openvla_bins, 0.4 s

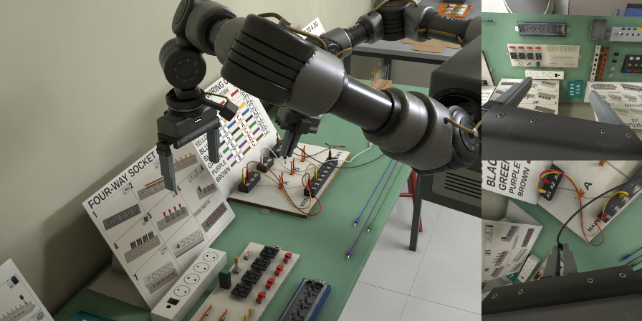R 126 -24 1681, -28 87 40, 90 9 43, 8. L -89 16 1139, 5 87 49, -62 41 -67, 110. Base. Camera 998, -5 -87 -49

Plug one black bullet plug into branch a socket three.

106 113 157 171 89 123 0 128 128 128 128 128 128 255 128 128 128
